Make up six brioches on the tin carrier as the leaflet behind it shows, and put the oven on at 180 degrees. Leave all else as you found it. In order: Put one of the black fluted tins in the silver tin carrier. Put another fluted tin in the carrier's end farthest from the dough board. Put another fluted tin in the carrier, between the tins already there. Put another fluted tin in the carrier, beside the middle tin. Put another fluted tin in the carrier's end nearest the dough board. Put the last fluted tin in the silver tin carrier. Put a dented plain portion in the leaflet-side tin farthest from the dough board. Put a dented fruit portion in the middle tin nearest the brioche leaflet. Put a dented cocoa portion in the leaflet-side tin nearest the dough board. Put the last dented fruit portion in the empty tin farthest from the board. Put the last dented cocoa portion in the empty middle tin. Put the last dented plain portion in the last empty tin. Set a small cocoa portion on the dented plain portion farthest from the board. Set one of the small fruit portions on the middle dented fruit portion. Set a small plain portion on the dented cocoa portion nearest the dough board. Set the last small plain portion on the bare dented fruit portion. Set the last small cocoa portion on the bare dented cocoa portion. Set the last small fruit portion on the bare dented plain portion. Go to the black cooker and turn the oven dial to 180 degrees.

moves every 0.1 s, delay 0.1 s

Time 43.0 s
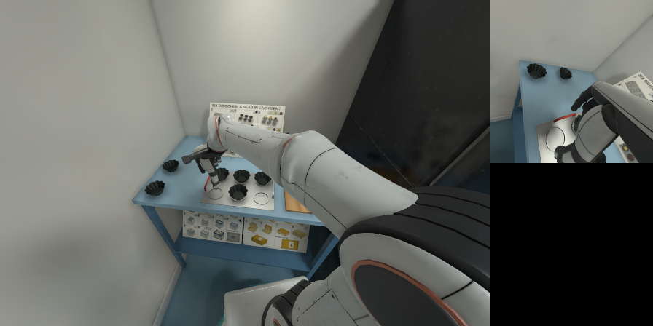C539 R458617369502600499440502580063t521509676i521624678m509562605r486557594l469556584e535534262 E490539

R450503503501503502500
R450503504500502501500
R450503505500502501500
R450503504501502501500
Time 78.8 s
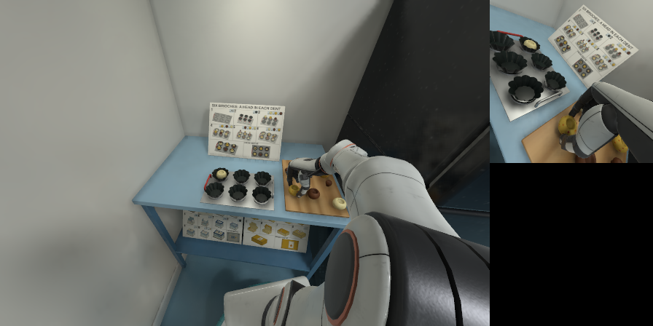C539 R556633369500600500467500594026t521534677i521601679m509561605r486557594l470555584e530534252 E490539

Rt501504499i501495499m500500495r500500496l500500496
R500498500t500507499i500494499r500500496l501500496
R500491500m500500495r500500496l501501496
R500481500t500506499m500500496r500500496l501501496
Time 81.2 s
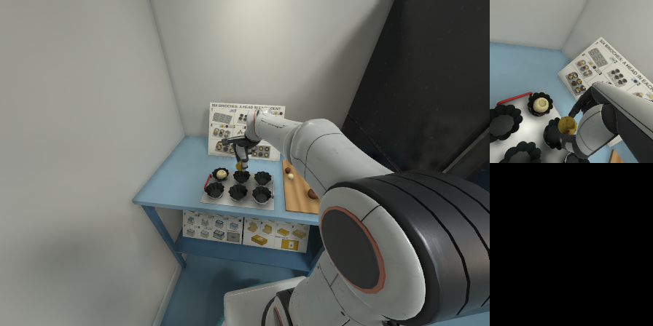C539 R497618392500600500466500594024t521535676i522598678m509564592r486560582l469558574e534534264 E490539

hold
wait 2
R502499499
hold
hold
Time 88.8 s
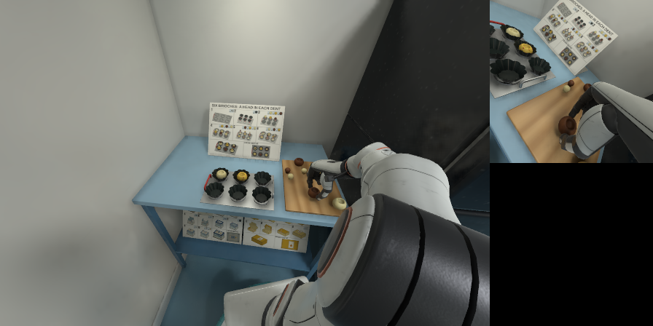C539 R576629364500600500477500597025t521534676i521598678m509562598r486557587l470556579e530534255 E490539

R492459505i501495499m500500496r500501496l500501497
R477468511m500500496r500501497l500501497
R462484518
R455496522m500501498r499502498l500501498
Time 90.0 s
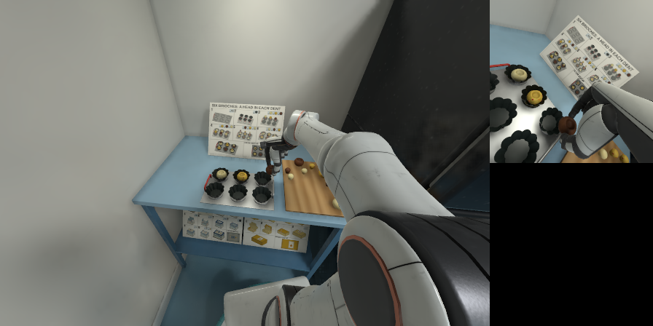C539 R527618387501600499477501597024t521535676i522597677m509563592r486559582l469559574e535534256 E490539

R484501507
R493500503
hold
Rt501504500r500501499
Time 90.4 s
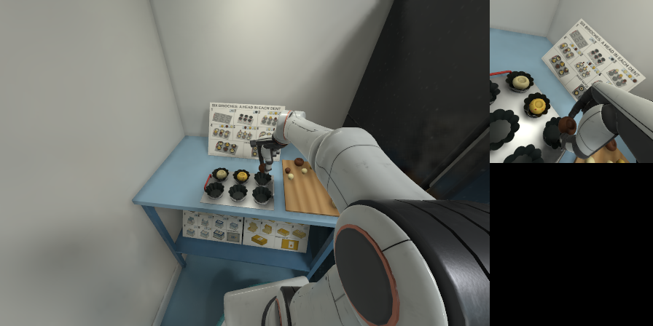C539 R523618389501600500477500597024t521535676i522597677m509563592r486559582l469559574e535534257 E490539

hold
Rt501505500
hold
R500504500t500505499i500495499
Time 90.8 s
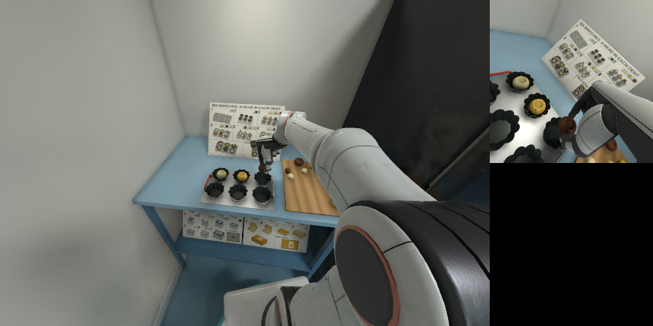C539 R523618389500600500477500597023t522536676i522597677m509563592r486560581l469559574e535534257 E490539

R499511499
R499517499
R499521499
R500519499
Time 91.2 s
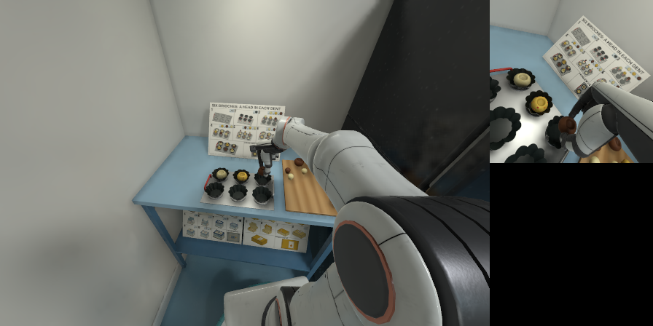C539 R522624389500600500477500597022t522536676i521597677m509563592r486560581l469559574e535534258 E490539

R500515499
R500508499t500502500i500498500
R500503499t500499500i500501500
hold
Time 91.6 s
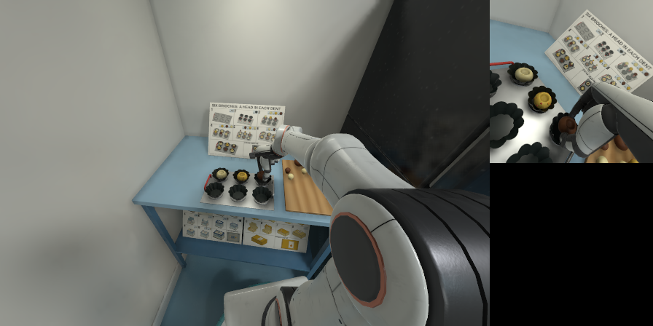C539 R522630389500600500476500597023t522536676i521597678m509563592r486560581l469559574e535534260 E490539

Rt500498500i500502500
Rt500498500i500502500
Rt500493500i500506500m500499506r500498505l500500504
Ri500506500m500500509r500498506l500499505
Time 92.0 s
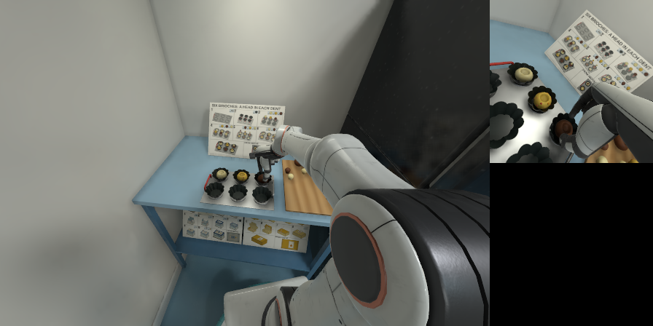C539 R522630389500600500476500597028t522532676i521601677m509562594r486559583l469558575e535534260 E490539

Rt500495500m500500509r500499504
Rm500500507r500500503l501497505
Rr500500503
Rl501498504
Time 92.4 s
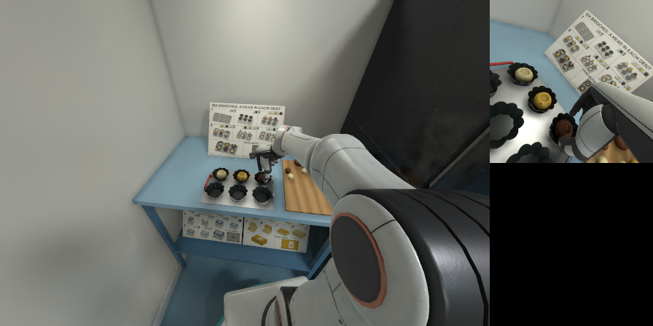C539 R522630389500600500476500597035t521528676i521605678m509562604r486558589l470555581e535534260 E490539

Rm500500501r500500503l501500503
Rr500500503
Rr500500503
Rr500499502
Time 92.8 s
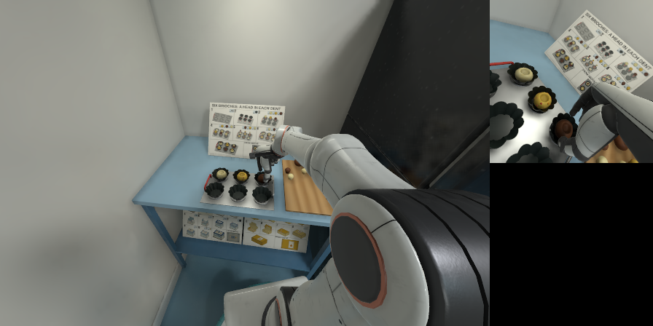C539 R522630389500600500477500597035t522527676i521605678m509562605r486558592l470555584e535534260 E490539

R501495500t500499500i500501500
R501487500
R504476500t500497500i500503500
R509467500499501500500t500497500
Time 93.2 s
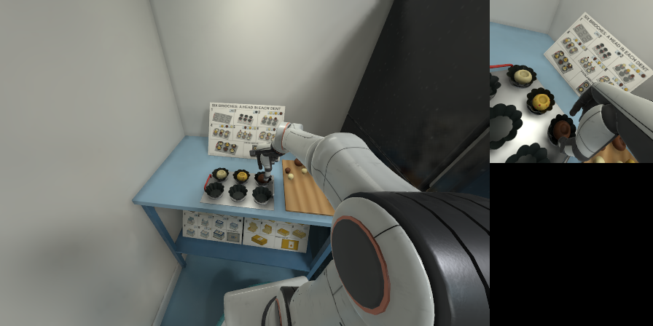C539 R523626389500600500477500597036t522527676i521606678m509562605r486557594l470555584e535534259 E490539

R520470502499505501500
R535482504500510500500
R545494505500514500500
R549499506499515500500
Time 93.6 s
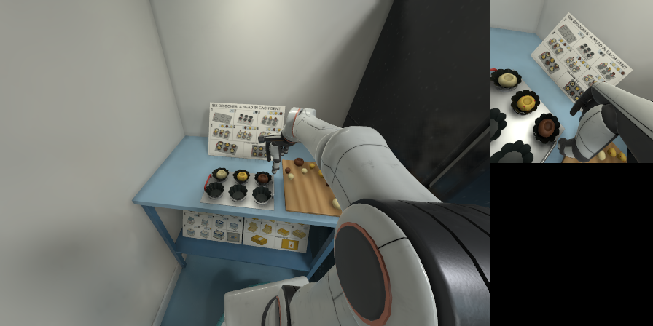C539 R534616391500600500487500599040t522524676i521608678m509562605r486557594l470555584e535534257 E490539

R549502506499514499500
R550502506500515499500
R550503505500515499500
R550502505500514499500
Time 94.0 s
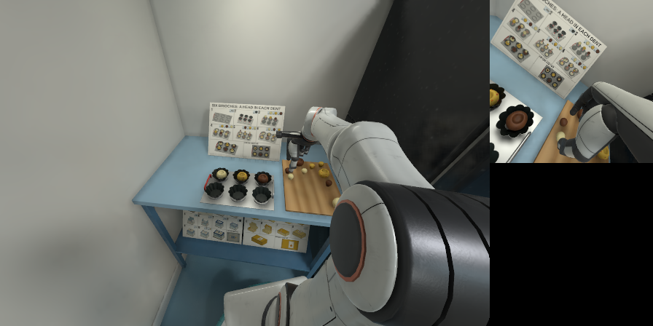C539 R556616393498600500510501600040t522524676i521608678m509562605r486557594l470555584e535534261 E490539

R549503505500514498500
R549502506500515498500
R550502506500515498500
R549502505500514498500
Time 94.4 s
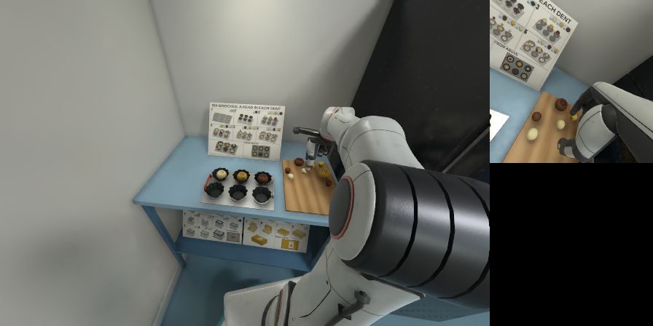C539 R580617396498600500534501594040t522524676i521608678m509562605r486557594l470555584e538534270 E490539

R544502504500513498500
R538502504500511498500
R529502503500509498500
R520501502501506499500
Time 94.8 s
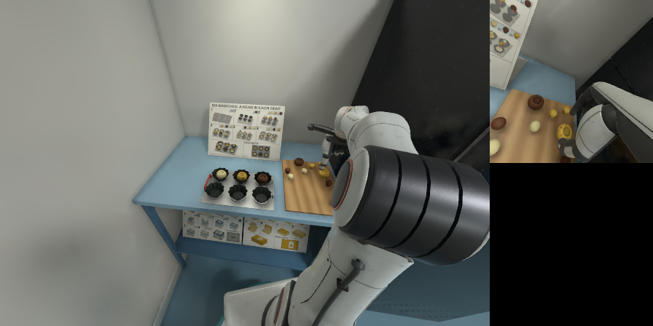C539 R596618398499600499549501587040t522524676i521609678m509562605r486557594l470555584e542535276 E490539

R512500501501503499500
hold
hold
hold
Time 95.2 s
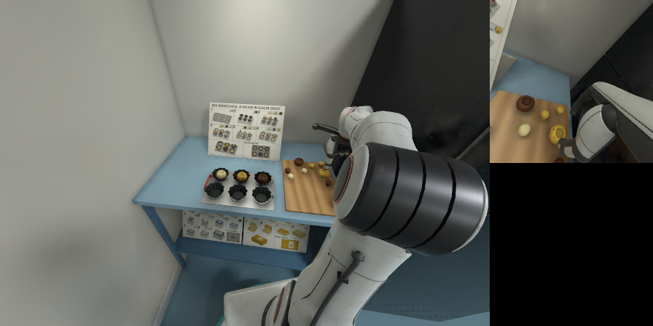C539 R600618399499600500551500586040t522524676i521608678m509562605r486557594l470555584e542535277 E490539

R500502499500503499500
R501505498500506499500
R501508498500509499500
R500510497500511499500
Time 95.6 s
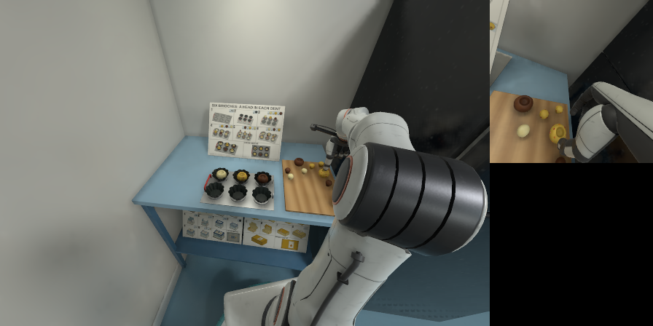C539 R600620398500600500559500581040t522524676i521609678m509562605r486557594l470555584e542535277 E490539

R500512497499511499500
R501513498499509499500
R500517498500505499500
R500520498
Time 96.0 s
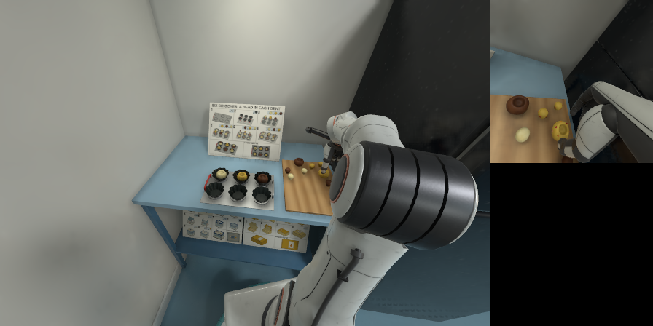C539 R600626398501600500569500573040t522524676i521609678m509562605r486557594l470555584e542536278 E490539

R501518498
R500513498t500504500i500498500
R500505499t500509500i500493500
Rt500513500i500489500
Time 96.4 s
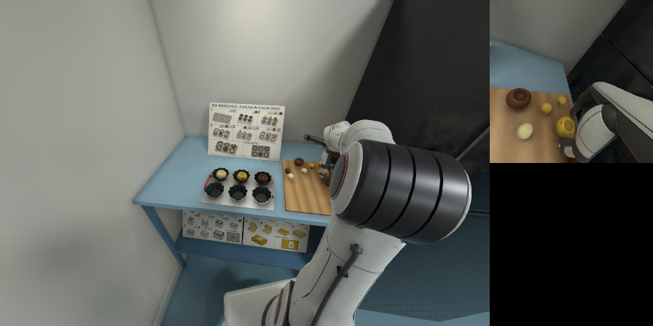C539 R601633397501600500569499573034t521528676i521606678m509562605r486557594l470555584e543536280 E490539

Rt500499500i500489500
Rt500499500i500494500
Rt500503499i500499499m500500499r500500499l500500499
Rt500509499i500500499m500500495r500500496l500500496
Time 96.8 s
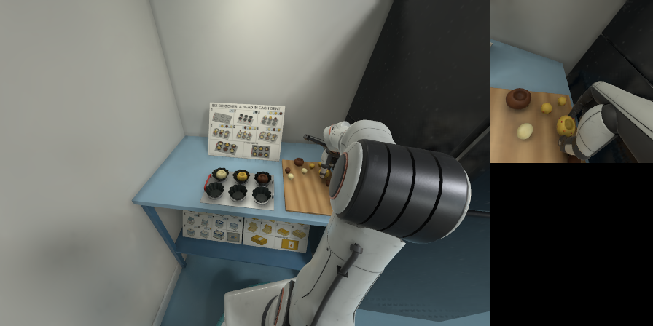C539 R601633397501600500569499573029t521530677i521598678m509562605r486557594l470555584e543536280 E490539

R500498499r500500496l501500496
R500490499i501496500m500500495r500500496l501501496
R499480500i501495500m500500496r500500496l501501496
R497467500500500501500m500500496r500500496
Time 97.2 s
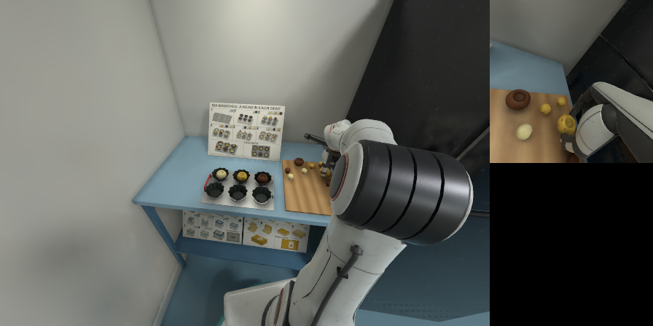C539 R601630397501600500569499573025t521535676i521600678m509562599r486557589l470556580e542536279 E490539

R492460498t500505499i500494499m500500496r500501496l500501497
R477467494500496501500t500506499m500500496r500501497l500501497
R460481491500491501500m500501497r499501497
R451492490500489500500m500501497r499502498l500501498
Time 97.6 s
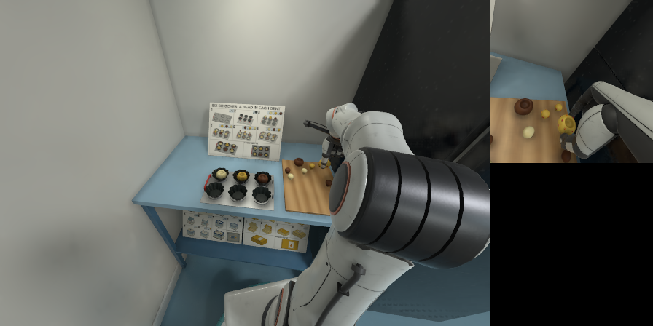C539 R593616396500600500566500575024t521535676i521599678m509562593r486558584l470557575e540535274 E490539

R449498490499489500500
R450501489499490501500
R449501489499490501500
R448501489500489501500
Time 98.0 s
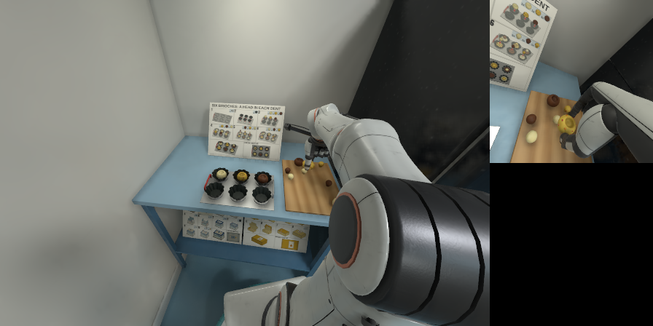C539 R569615391501600500551499586024t521536676i521599678m509563591r486559582l469558574e535534260 E490539

R449502489500489502500
R449502489499490502500
R449501489499490502500
R449501489499489502500
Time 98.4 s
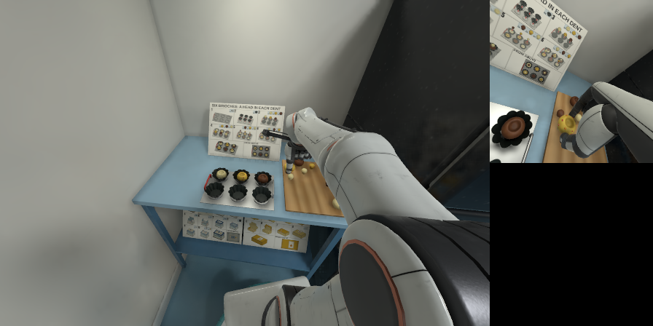C539 R549616387501600500539499592024t521536676i521599678m509563591r486559582l469558574e534534254 E490539

R450501490499489501500
R449502490499489501500
R448502489500489502500
R449501489500490502500
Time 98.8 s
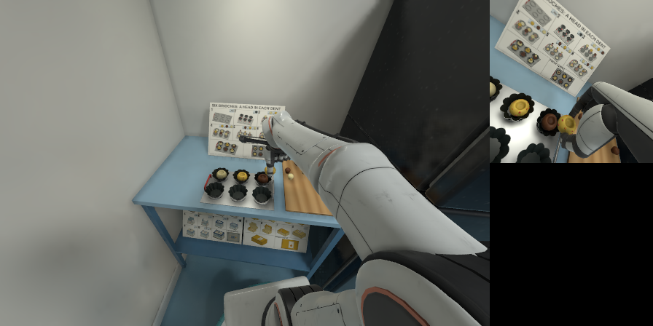C539 R524617381501600500522499598023t521536676i521598678m509563591r486559582l469558574e537535248 E490539

R450501489499490502500
R449501489499489502500
R449502489499489502500
R449502489500489501500
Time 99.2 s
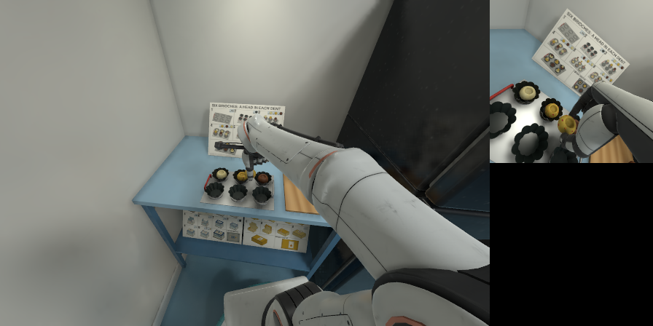C539 R502617376501600500507500600023t521536676i521598678m509563591r486559582l469558574e540535248 E490539

R450501490500489501500
R450501490499490502500
R452502490499490502500
R457502491500491502500
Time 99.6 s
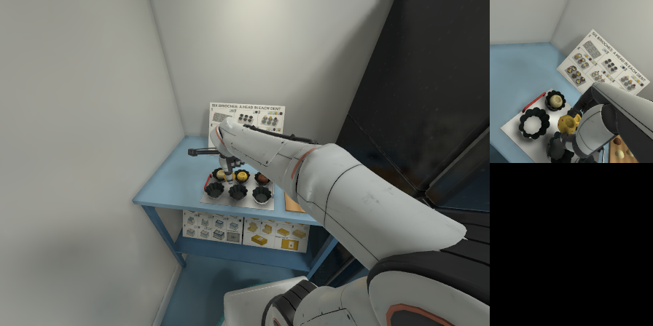C539 R483618373502600500493500600023t521536676i521598678m509563591r486559582l469558574e541534252 E490539

R465501492500493502500
R474500494499494502500
R483500497499496501500
R492500499500498501500
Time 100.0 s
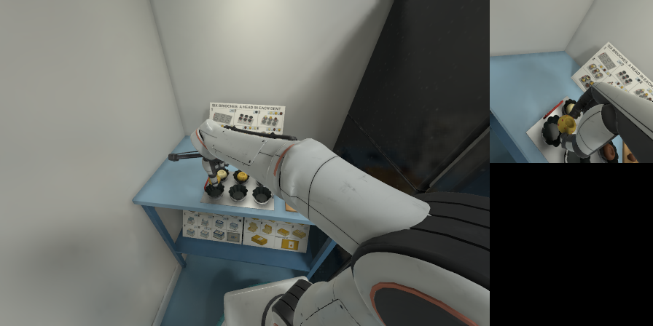C539 R468618369501600500483501598023t521536676i521598678m509563591r486559582l469558574e539534257 E490539

hold
hold
R501499499500500501500
R501501499
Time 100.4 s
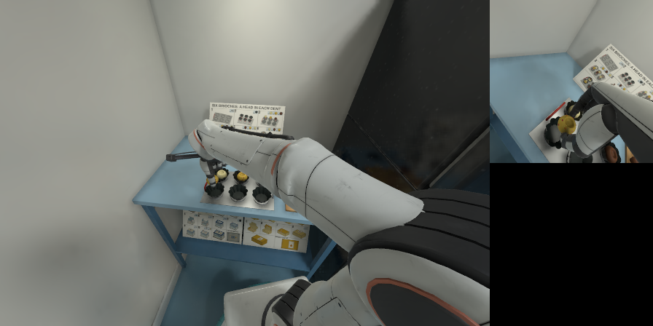C539 R468618369500600500482500598023t521536676i521598678m509563591r486559582l469558574e539534257 E490539

R503507500500500501500
R504515500
R504520500
R503521500
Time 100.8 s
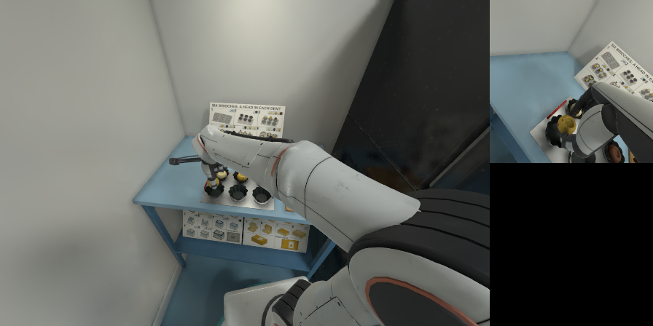C539 R469624369500600500482500598023t521536676i521598678m509563591r486559582l469558574e538534257 E490539

R501517500
R501511499t501503500r500501499
R501505499t500501500i500499500
Rt500499500i500501500r500499500
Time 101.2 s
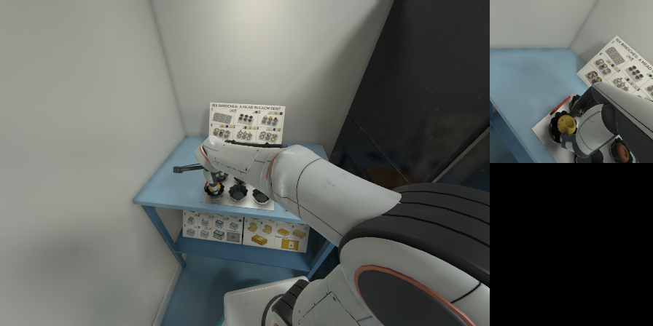C539 R469630369500600500482500598023t522536676i521598678m509563591r486560582l469558574e537534259 E490539

R500499500t500499500i500502500r500499500
Rt500498500i500502500
R501499500t500494500i500505500m500499504r500499503l500499502
Rt500493500i500505500m500499508r500500505l500499504
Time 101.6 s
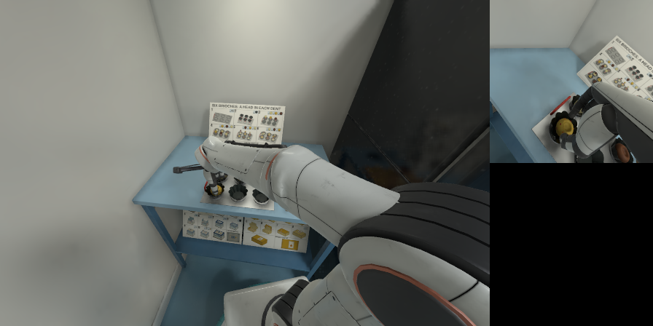C539 R469630370500600500482500598027t521533676i521601678m509563592r486559583l469558574e537534259 E490539

Rm499499510r500499505l500499504
Rt500497500i500502500m499500508
Ri500502500m500500505r500500503l501498504
Rm500500503r500500503l501498504
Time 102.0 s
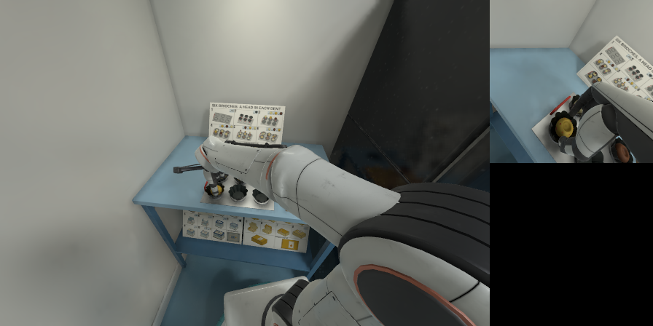C539 R469630370500600500482500598034t521528676i521605678m509562603r486558588l469556579e537534259 E490539

Rm500500502r500500503l501498504
Rr500500503l501500503
Rr500500503
hold
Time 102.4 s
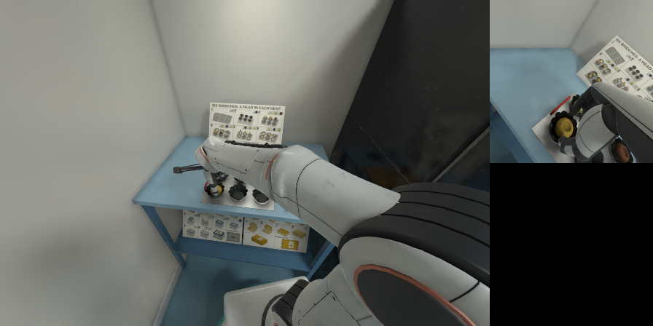C539 R469630370500600500482500598035t521528676i521606678m509561605r486558593l470555584e537534259 E490539

Rr500499501l500501501
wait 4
R501490499t500499500
R502480500t500496500i500503500
R508469503500499500500
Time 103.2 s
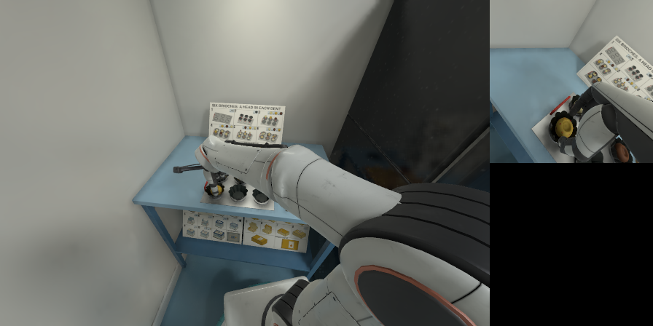C539 R469627369500600500482500598035t521527676i521606678m509561605r486557594l470556585e538534257 E490539

R516466507500498500500
R529474514500497500500
R541489520499496500500
R547499523500495500500
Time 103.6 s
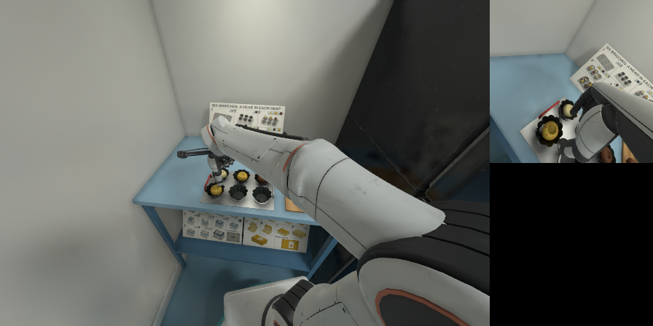C539 R478615374500600500478500598040t521524676i521609678m509561605r486557594l470556585e539534254 E490539

R548501522500495500500
R548501522500496500500
R548501522501496500500
R548501522501496499500
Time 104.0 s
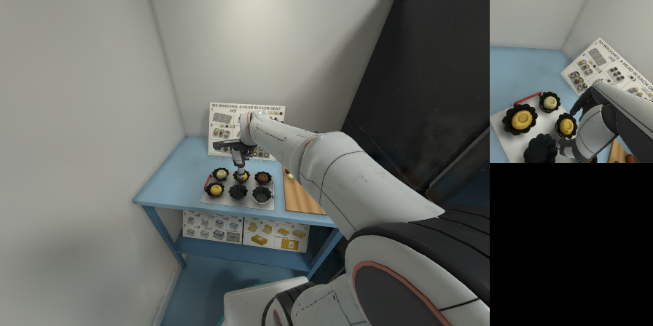C539 R499616384499600499471501596040t521524676i521609678m509562605r486557594l470556585e536534256 E490539

R547501522501496499500
R546501522501495499500
R548501522501495499500
R547501522500496500500
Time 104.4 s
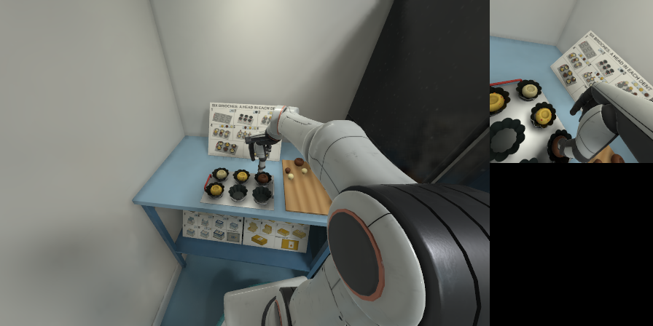C539 R519616394499600500464500593040t521524676i521609678m509562605r486557594l470556585e535534266 E490539

R547501522500496500500
R547502522501496499500
R547502521501496499500
R547501521500496499500
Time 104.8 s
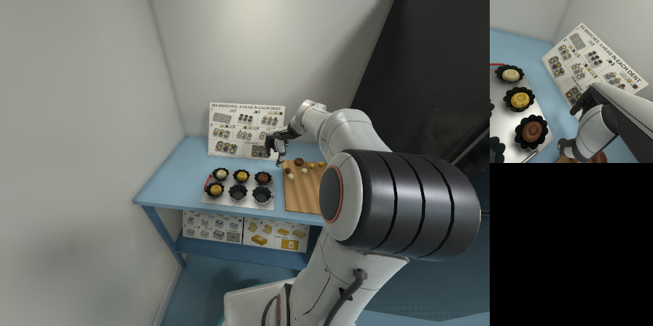C539 R540617404499600500458500591040t521524676i521609678m509562605r486557594l470556585e539536280 E490539

R546501521500496500500
R545501521501496500500
R544501521501496499500
R538501518500496499500
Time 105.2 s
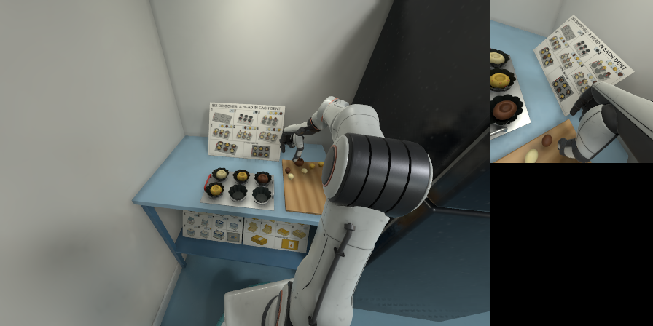C539 R558618413499600499452500588040t521524676i521609678m509562605r486557594l470556585e545539291 E490539

R533501515500497500500
R524500510501498500500
R515499506
R506499502
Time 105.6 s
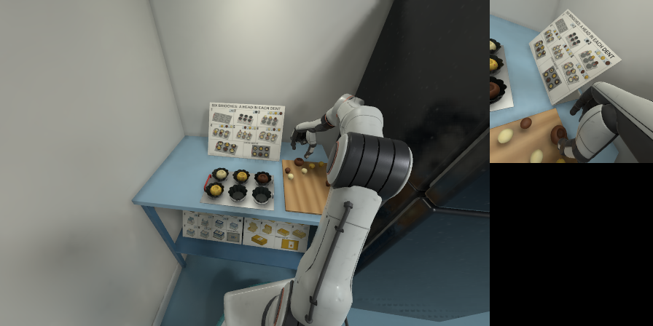C539 R573618420499600499447500585040t521524676i521609678m509562605r486557594l470556585e553546302 E490539

hold
hold
hold
hold
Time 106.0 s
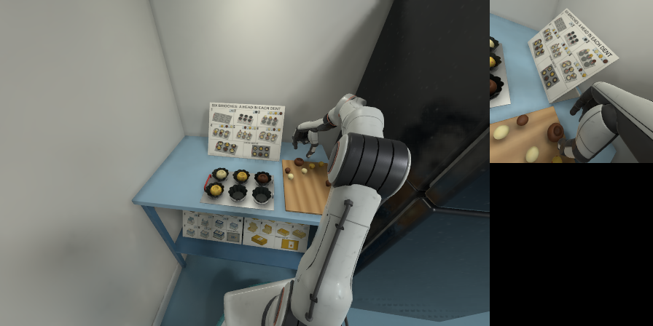C539 R574618421499600500448500585040t521524676i521609678m509562605r486557594l470556585e554546302 E490539

hold
R499498499
hold
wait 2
R499504497500497500500
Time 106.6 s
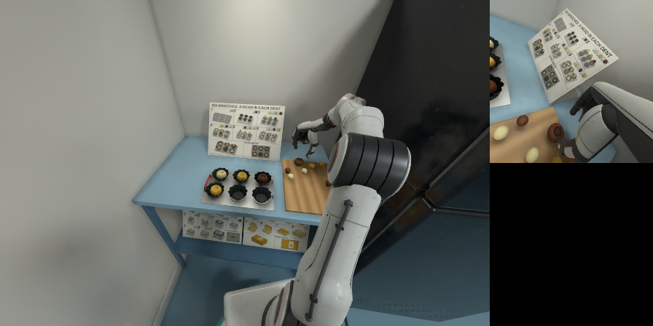C539 R574618421500600500448500585040t521524676i521609678m509562605r486557594l470556585e553546302 E490539

R499509496500495500500
R499515496500494500500
R499518496501493499500
R499521497500495499500
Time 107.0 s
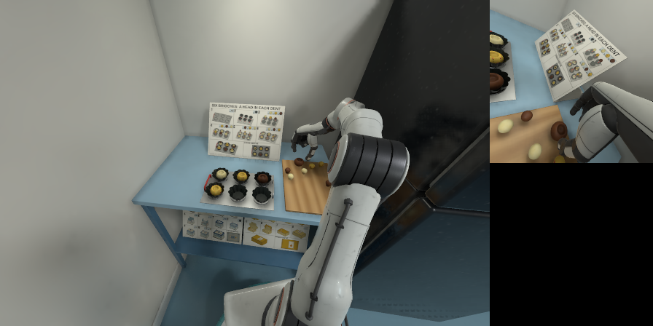C539 R574623420500600500441500581040t521524676i521609678m509562605r486557594l470556585e554547303 E490539

R499521497
R499517498
R499511498t500504500i500498500
R499504499t500509500i500492500
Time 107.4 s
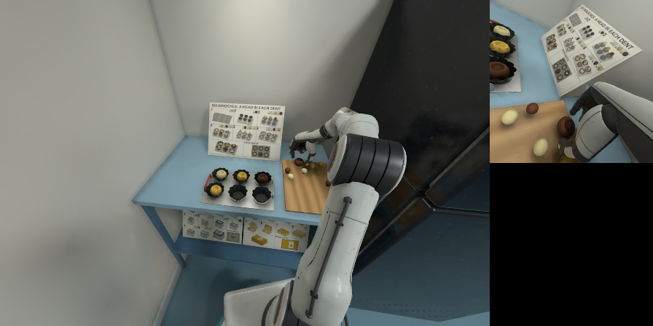C539 R573632419501600499439501579040t521524676i521609678m509562605r486557594l470556585e555548305 E490539

Rt500513500i500489500
Rt500511500i500489500
Rt500499500i500497500
Rt500500499m500500499r500500499l500500499
Rt501503499i501496499m500500495r500500496l501500496
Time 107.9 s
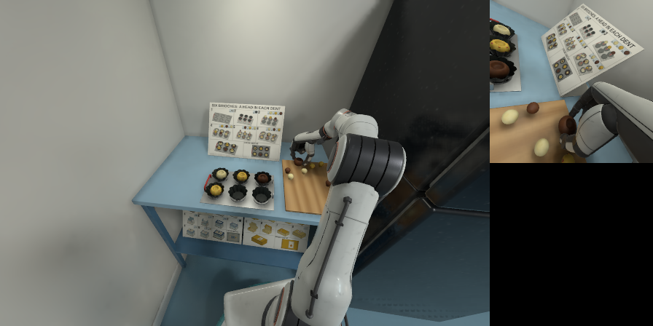C539 R573633419501600500439501579027t521532676i521600678m509561605r486557593l470556584e555548305 E490539

R500497499t501505499r500500496
R500489499t500506499i500495499m500500495r500500496l501501496
R500479499501500501500m500500496r500500496l501501496
R496465497m500500496r500500496
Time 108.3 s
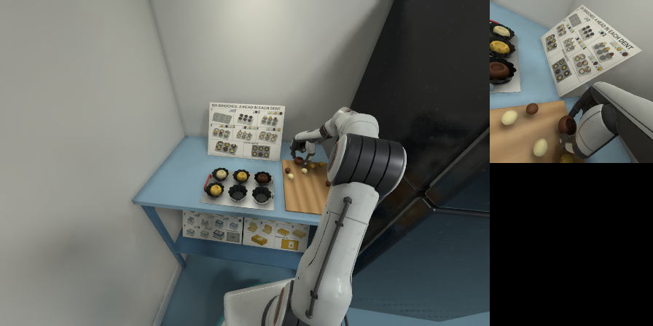C539 R573628419500600500439500579025t521534676i521599678m509562598r486557588l470557579e555547304 E490539

R491459493m500500496r500501496l500501497
R477468484t501505500m500500496r499501497l500501497
R463483475500499500500m500501497r499501497
R456494471i501495499m500502498r499502498l500501498
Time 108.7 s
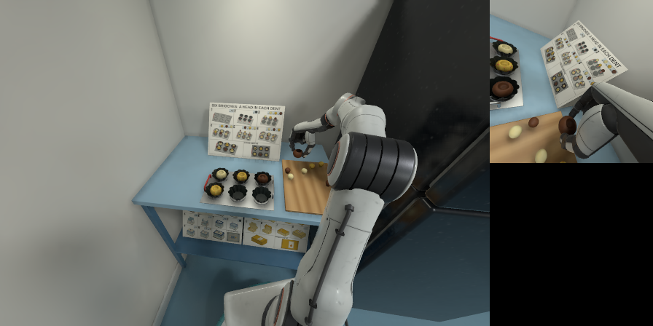C539 R564616413500600501438499579024t522535676i521599678m509562593r486557583l470558575e549541295 E490539

R455499470
R455501470499499500500
R455500469t500505499i500495499r500502499
R455500469499499501500
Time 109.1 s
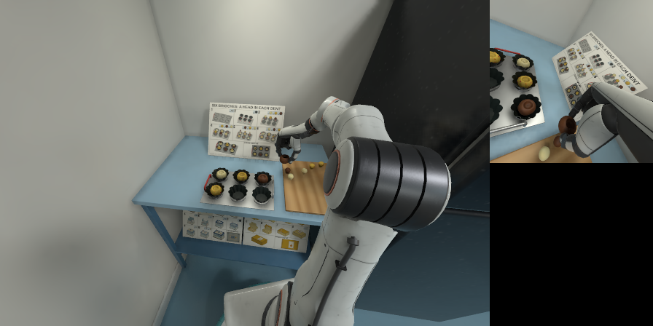C539 R544616400500600501438500578024t522536676i521598677m509563592r486559582l469559574e540536279 E490539

R456500470
R455501470499498501500
R456501470
R456501470
